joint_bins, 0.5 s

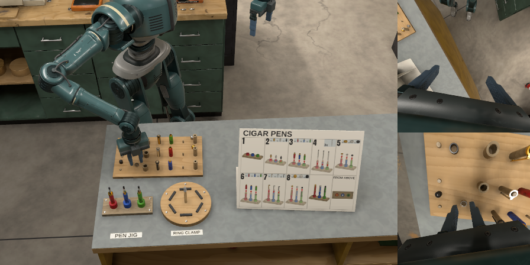R joints 80 90 -109 110 -101 63 -124, 318 -458 45, 0 0 -100, 55 83 0, 27. L joints 120 32 -101 86 -65 97 -126, 479 149 375, 0 0 -100, 0 100 0, 110. Torso joints 489. Base. Camera 1190 -1234 1441, -40 54 -74, 81 58 -1

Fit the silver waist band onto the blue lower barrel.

122 123 125 124 125 119 131 63 128 128 128 128 128 128 128 255 128 128 128 128
